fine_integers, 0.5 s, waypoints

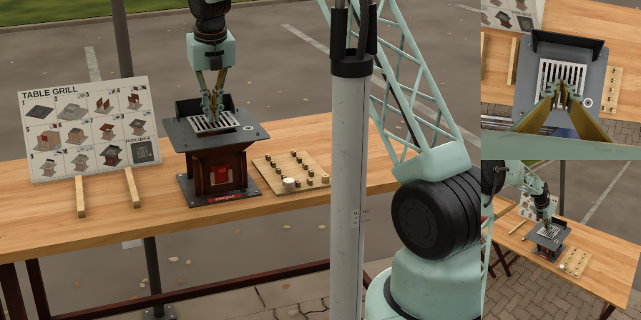R 868 220 230, 21 0 -98, 1 -100 0, 5. Camera -765 568 852, 88 -23 -42, -27 -96 -5
86792,21997,22982,31228,88,3235,534

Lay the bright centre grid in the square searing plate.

86680,21985,22427,31224,192,3233,0
